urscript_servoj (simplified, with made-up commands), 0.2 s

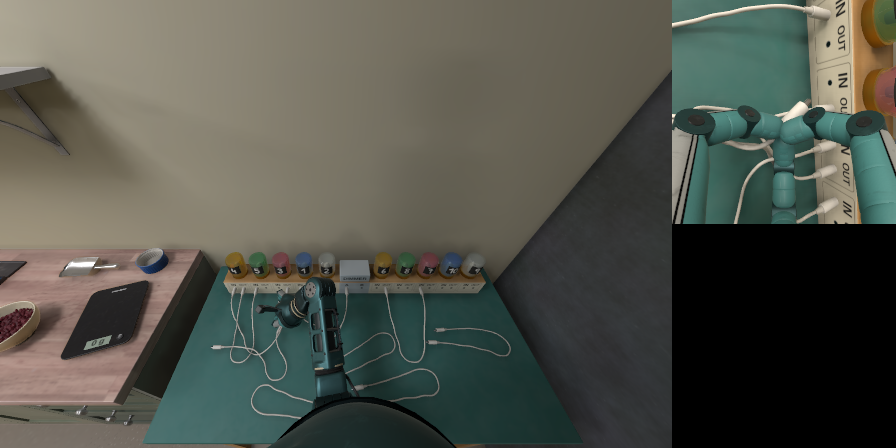R joints -26 12 99 45 -108 38, 415 304 75, 34 55 -76, 94 -25 24, 0, tips 0 -10 137, 5 3 134, -9 5 138. Torso joints 720. Base. Head 17 43. Camera 109 25 801, 70 22 -68, 30 -96 0
servoj([-0.4564, 0.2029, 1.7318, 0.7897, -1.8879, 0.6719])
rq_move(254)
set_thumb([0.000, -0.010, 0.137])
set_index([0.005, 0.003, 0.134])
set_middle([-0.009, 0.005, 0.138])
set_torso([0.720])
set_base([0.000, 0.000, 0.0000])
set_head([0.3000, 0.7480])

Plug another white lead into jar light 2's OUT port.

servoj([-0.3385, 0.1573, 1.7847, 0.8084, -1.8566, 0.7196])
rq_move(233)
set_thumb([0.000, 0.010, 0.121])
set_index([-0.014, -0.008, 0.114])
set_middle([0.015, -0.009, 0.112])
set_head([0.2977, 0.7480])
